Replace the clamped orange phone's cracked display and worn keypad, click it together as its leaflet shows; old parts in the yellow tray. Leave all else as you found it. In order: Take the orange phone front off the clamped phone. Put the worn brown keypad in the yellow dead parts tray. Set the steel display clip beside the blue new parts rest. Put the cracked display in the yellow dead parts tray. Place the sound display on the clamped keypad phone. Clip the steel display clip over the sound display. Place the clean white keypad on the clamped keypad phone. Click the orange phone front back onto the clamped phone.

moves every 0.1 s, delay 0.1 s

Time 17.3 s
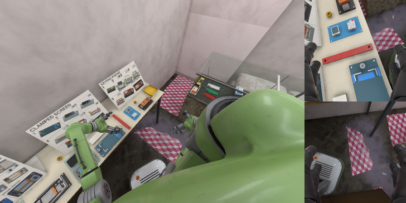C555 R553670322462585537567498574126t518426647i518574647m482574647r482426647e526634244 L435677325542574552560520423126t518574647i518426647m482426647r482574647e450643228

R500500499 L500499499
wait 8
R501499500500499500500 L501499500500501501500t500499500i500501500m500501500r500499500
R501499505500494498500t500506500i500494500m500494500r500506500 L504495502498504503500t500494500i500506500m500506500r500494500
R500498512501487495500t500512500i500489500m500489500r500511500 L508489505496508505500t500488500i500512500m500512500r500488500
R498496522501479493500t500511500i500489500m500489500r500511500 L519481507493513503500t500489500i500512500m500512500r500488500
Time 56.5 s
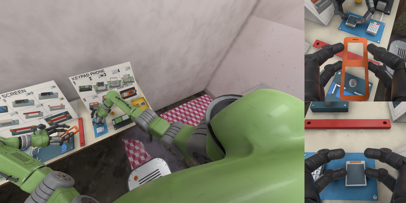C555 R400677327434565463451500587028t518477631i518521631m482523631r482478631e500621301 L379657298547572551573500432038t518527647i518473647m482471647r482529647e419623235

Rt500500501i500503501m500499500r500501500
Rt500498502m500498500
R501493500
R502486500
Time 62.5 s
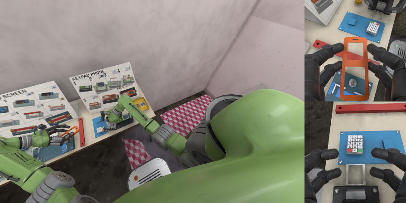C555 R423677317436569467454500589049t518468632i518533631m482532631r482468631e521632286 L378657298547572551573500432038t518527647i518473647m482471647r482529647e419624235

R502513499t500503499i500497499m500497499r500503499
R501507499t500508499i500492499m500492499r500508499
Rt500502499i500497499m500497499r500503499
R501500500t500509497i500485495m500485495r500515495
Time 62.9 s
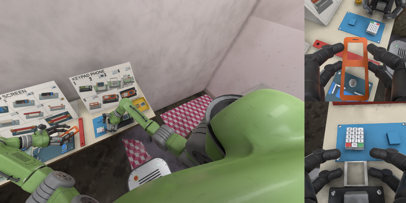C555 R423681317436569467455500589039t518473631i518528631m482527630r482473630e521633286 L378657298547572551573500432038t518527647i518473647m482471647r482529647e419624235

Rt500504500i500496500m500497500r500503500
Ri500497501m500501501r500499501
Rt500501501
Rt500500499i500495498m500494498r500506498
Ri500495498m500494498r500506498
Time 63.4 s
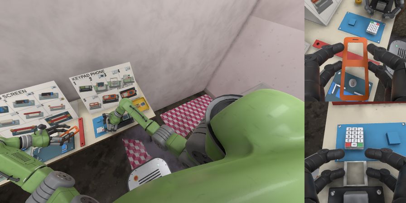C555 R423681317436569468455500589029t518477630i518522630m482526630r482474630e521633286 L378657298547572551573500432038t518527647i518473647m482471647r482529647e419624235

Rt500501499i500494498m500493498r500507498
Ri500496499m500492498r500508498
R501498500t500502500i500496499m500491498r500509498
R501493500t500502499i500497499m500490497r500510497
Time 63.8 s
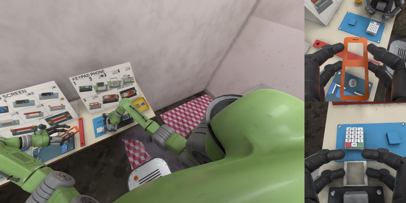C555 R423681317436569468455500589022t518478629i518516628m482525630r482474630e521633286 L378657298547572551573500432038t518527647i518473647m482471647r482529647e419624235

R501487499t500502499i500497499r500511496
R502483499t500499502i500508503m500497500r500504500
R503482500t500498502m500496500
R505482501r500505500
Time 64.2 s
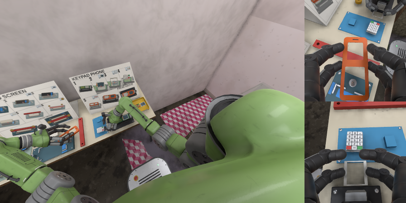C555 R423676317436569468455500589019t518480629i518515628m482525631r482475631e521632285 L378657298547572551573500432038t518527647i518473647m482471647r482529647e419624235

R506482503m500495499r500505499
R511482505m500495498
R517482507m500494497r500506497
R528485513m500493497
